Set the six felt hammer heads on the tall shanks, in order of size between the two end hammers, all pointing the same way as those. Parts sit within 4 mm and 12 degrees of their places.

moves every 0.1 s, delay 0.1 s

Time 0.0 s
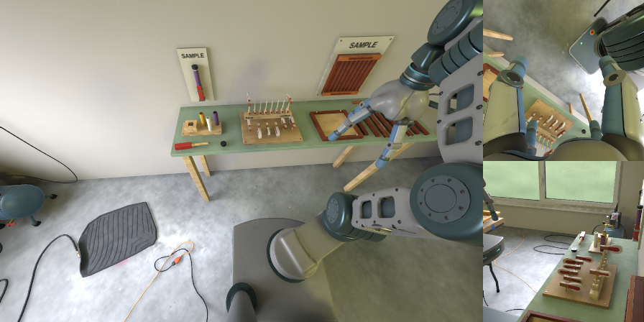C556 R589587330500600500400500499160t500407658i593500658m500593658r407500658e573549266

hold
B504500500
B516500500
B531500500
B543500500
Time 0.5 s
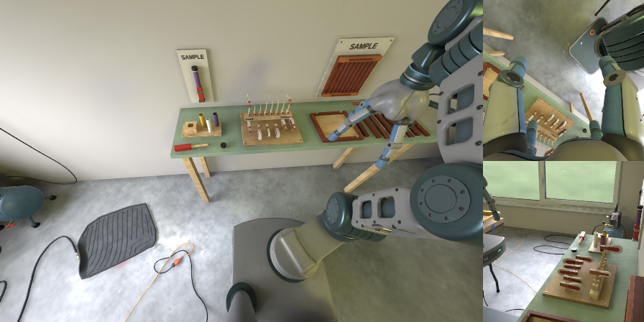C556 R589586330500600500400500499160t500407658i593500658m500593658r407500658e573549265

B552500501
B556500501
B555500501
B549500500
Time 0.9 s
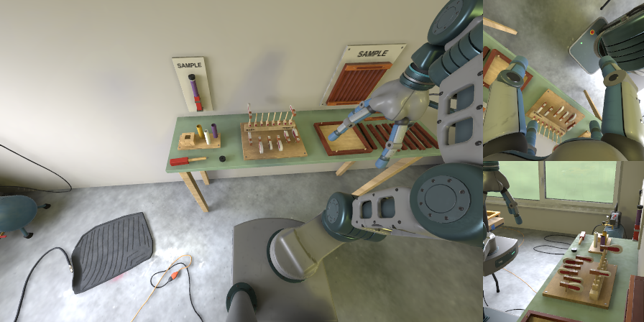C556 R589587330500600500400500499160t500407658i593500658m500593658r407500658e573549262

B540500500
B527500500
B512500500
hold
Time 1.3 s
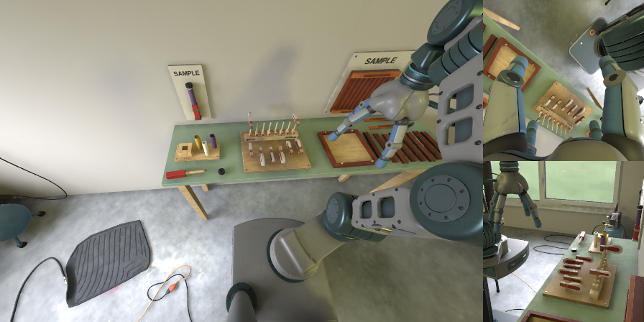C556 R589587330500600499400500499160t500407658i593500658m500593658r407500658e573549265

hold
hold
hold
hold
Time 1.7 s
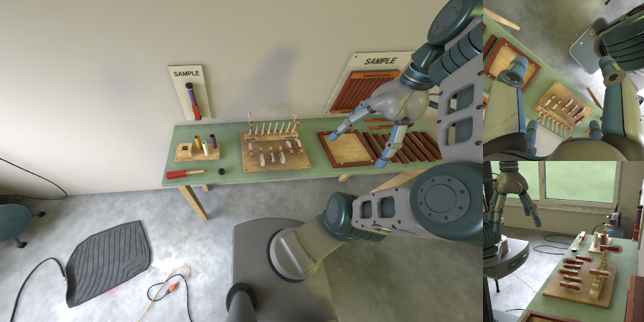C556 R589587330500600500400500499160t500407658i593500658m500593658r407500658e573549266

Rt500493497i502500498m500507497r500500499
Rt500478487i495500501m500515492
Rt500476485i484500505m500515492r501500499
Rt500479485i484500505m500514492r504500501
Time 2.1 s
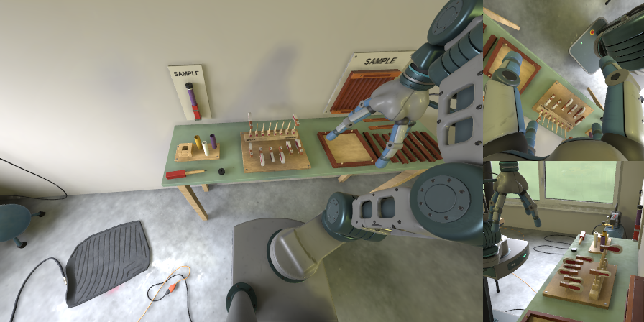C556 R589587330500600500400500499160t500388647i588500659m500605652r407500657e573549266

Rt500486489i484500504m500514491
Ri484500503m500513490
Ri484500502r501500500
Ri485500502m500507494
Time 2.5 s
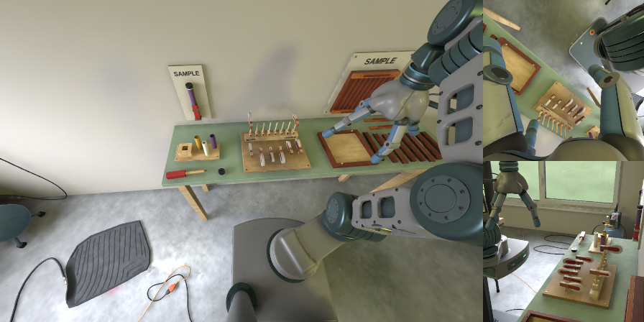C556 R589587330500600500400500499160t500374636i571500663m500619643r410500658e573549266

Ri488500501m500506494
Ri491500500
hold
Ri496500499
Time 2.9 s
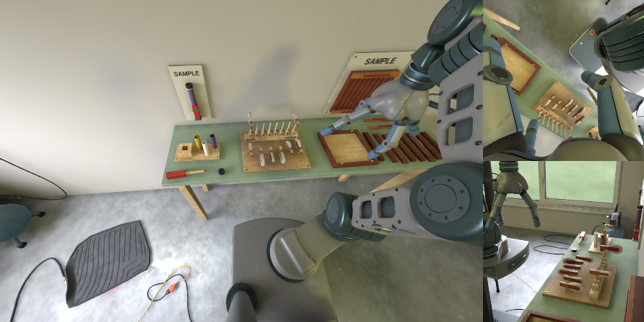C556 R589587330500600500400500499160t500374636i556500664m500625637r411500658e573549266

Ri496500499
R498503501i496500499m500502498
R494509504i496500499
R487517507i496500499
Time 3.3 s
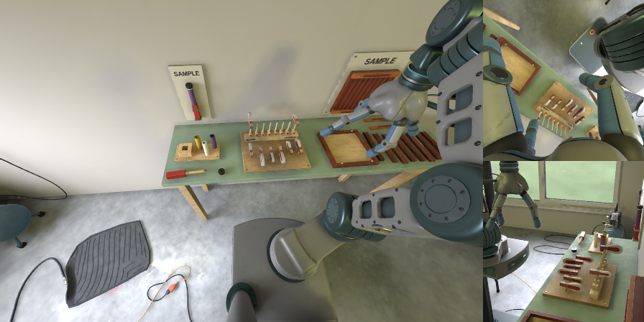C556 R588588331500600500400500499160t500374636i551500663m500624638r411500658e573549266

R481526510i496500498
R476534514i496500498
R472540516i496500498
R469542518i495500498e506500507
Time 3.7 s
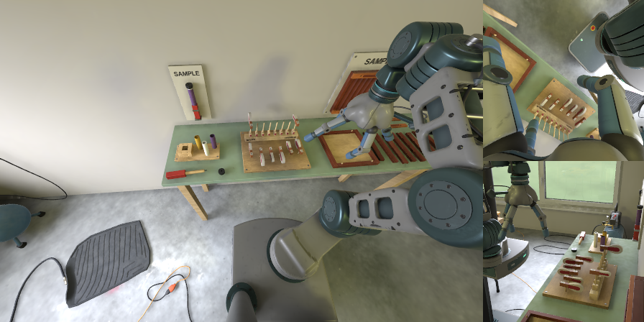C556 R580600335500600499400500499160t500374636i547500661m500624638r411500658e573550265

R467541519i495500498e507498512
R467533519500509500500i495500498
R468522518500524500500i496500498
R471512517501539501500
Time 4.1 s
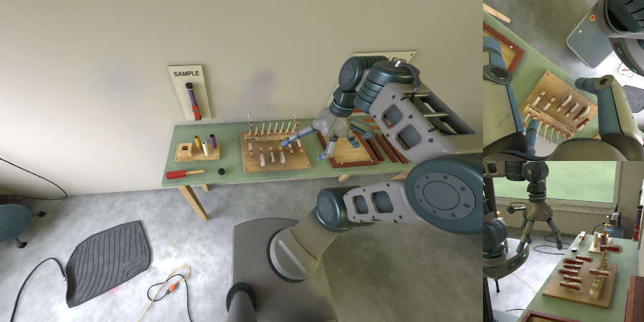C556 R566615343500600499400501508160t500374636i541500659m500624638r411500658e574549271

R473505515501549501500
R474501514500554501500
R475500515500555501500
R475500515500555501500
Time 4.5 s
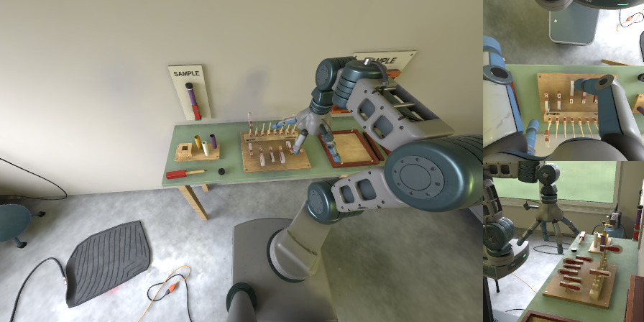C556 R555617349500600499430500571160t500374636i539500658m500624638r411500658e570549278

R475500514500555501500
R475500514500555501500
R475500515500555501500
R475500515500555501500
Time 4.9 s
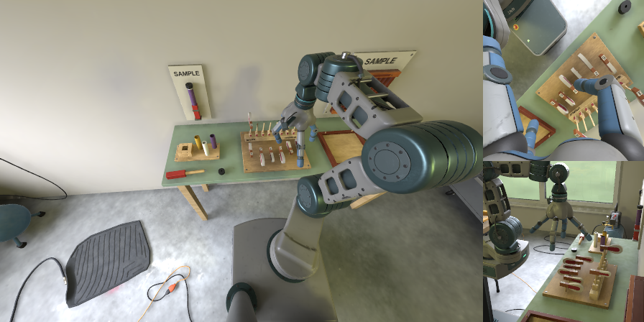C556 R544617355499600500502500600160t500374636i539500658m500624638r411500658e563549284

R474500515501555501500e485499514
R474500514501555501500
R475500514501555501500
R474500515500553501500
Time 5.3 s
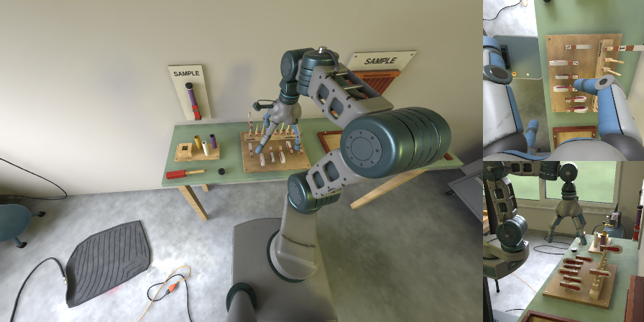C556 R533617361499600502573500568160t500374636i539500658m500624638r411500658e555548290

R473501515500551501500
R477506513501539500500
R485513508501521500500
R493514504501507500500
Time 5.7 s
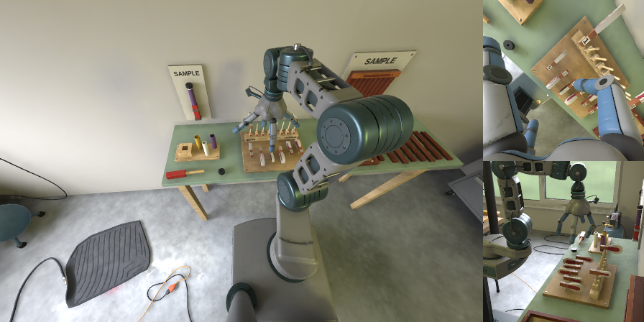C556 R523619367500600502599500511160t500374636i539500658m500624638r411500658e547548296

R498510502
R499506500
R500504499
R501502500
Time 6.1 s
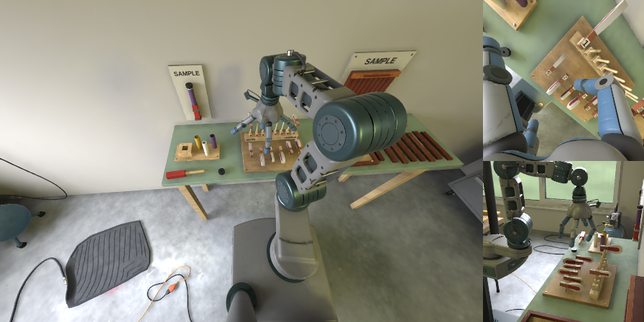C556 R522623368500600503600500508160t500374636i539500658m500624638r411500658e545547298

hold
R500500500
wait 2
R500508500
R500518500
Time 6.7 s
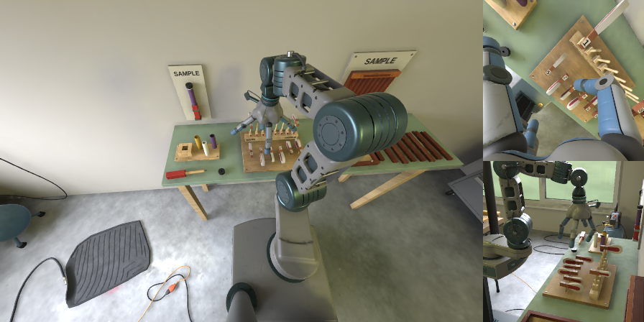C556 R522623368500600503600500508160t500374636i539500658m500624638r411500658e545547298

R500530500499500500500
R500538500
R500542500
R500541500
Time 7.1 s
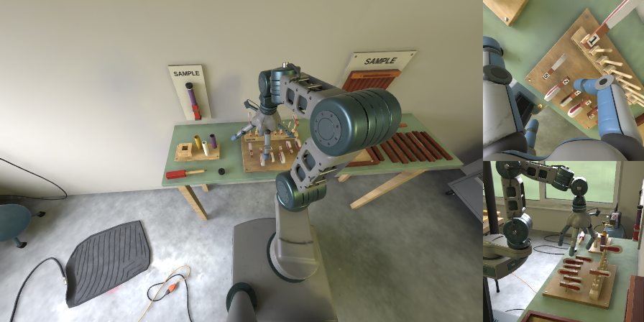C556 R522637368500600502600500508160t500374636i539500658m500624638r411500658e544547303

R500535499
R500527499
R500519500
R500512500
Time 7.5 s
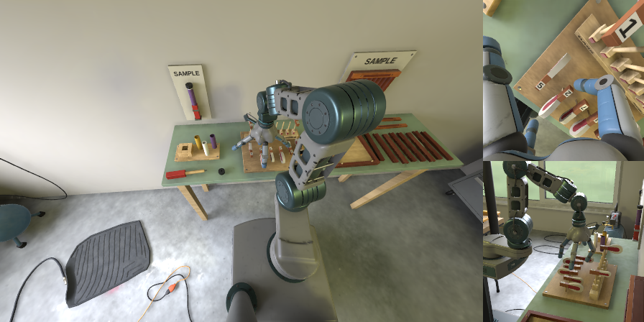C556 R522650367500600502600500508160t500374636i539500658m500624638r411500658e542547307

R500506500
hold
hold
hold
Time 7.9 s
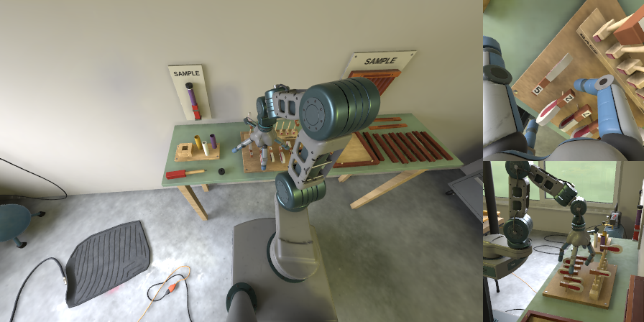C556 R522653368500600502600500508160t500374636i539500658m500624638r411500658e541548309

Ri493500501r507500501
Rr509500502
Ri493500501r509500502
Ri491500499r510500502
Ri491500499r512500502
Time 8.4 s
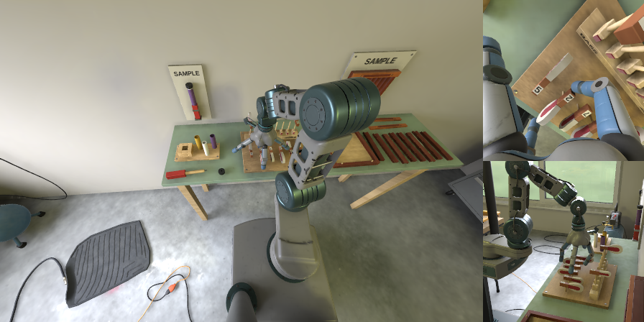C556 R522653367500600502600500508160t500374636i532500659m500624638r417500659e541547309

Ri489500498r512500502
hold
hold
hold
R501495500
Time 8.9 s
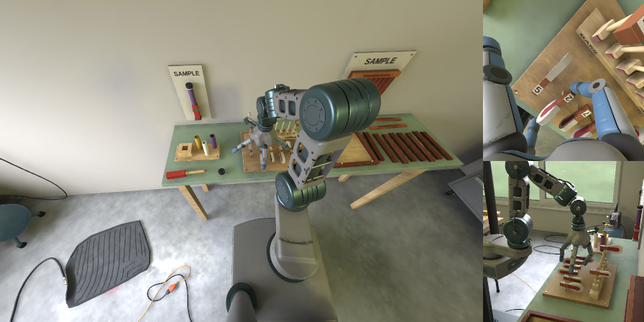C556 R522653368500600503600500508160t500374636i530500660m500624638r417500659e541547309

R501488500
R500477500e508499489
R500469501500498500500
R500467500500487500500
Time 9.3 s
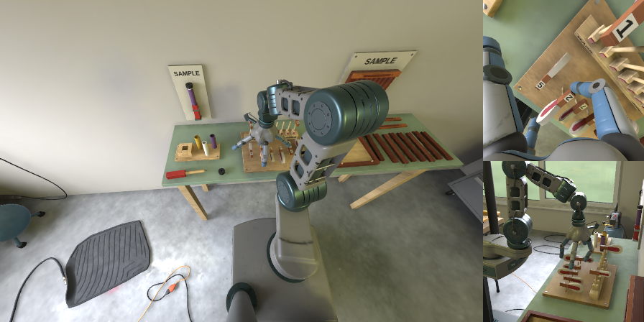C556 R522644368500600503600500509160t500374636i530500660m500624638r418500659e544547305

R500470500499474500500
R500476500499461500500
R500482501499452499500
R500484500499448499500
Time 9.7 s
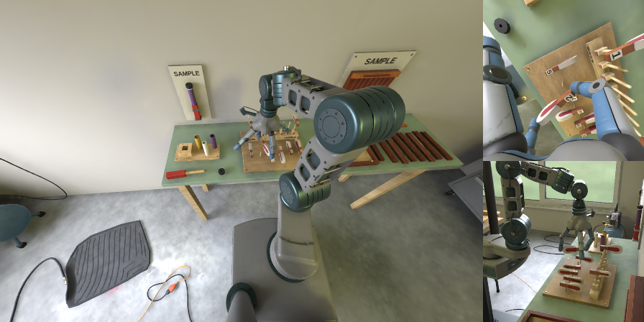C556 R522634368499600502582500558160t500374636i530500660m500624638r418500659e547547302

R500485500499447499500
R500484501499447499500
R499484503500448499500
R499485506500448500500
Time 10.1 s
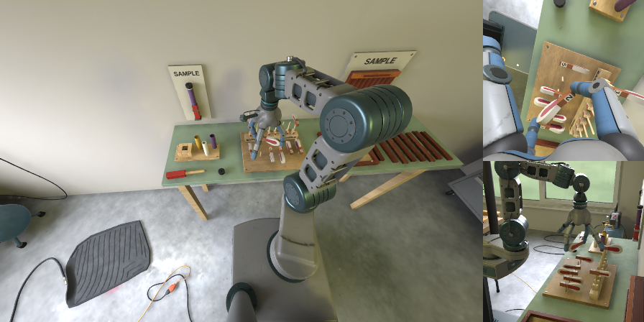C556 R522628368499600500528500596160t500374636i530500660m500624638r418500659e550547303

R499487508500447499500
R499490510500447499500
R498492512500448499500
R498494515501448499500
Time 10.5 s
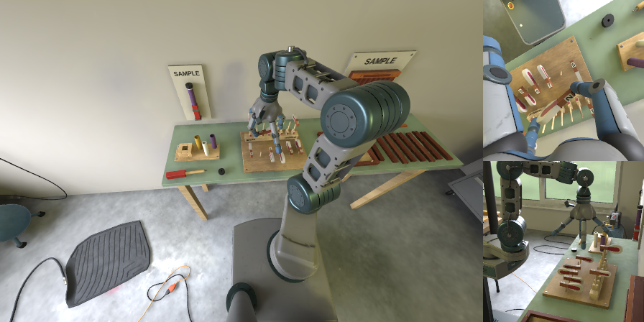C556 R522622372500600500445500584160t500374636i530500660m500624638r418500659e551547307

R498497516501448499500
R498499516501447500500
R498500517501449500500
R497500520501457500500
